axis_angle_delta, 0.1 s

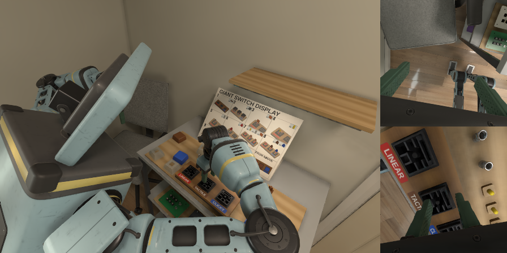R 457 -253 72, 0 0 -100, 99 -14 0, 40. L 382 308 122, 0 0 -100, 0 -100 0, 110. Base. Camera 58 -479 658, 61 52 -60, 67 -74 5

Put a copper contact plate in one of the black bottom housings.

right position: 4.4 2.1 0.0; rotation: 0.00 0.00 -1.00 23.0
left position: 0.1 0.0 0.0
base: 0.0 0.0 0.0
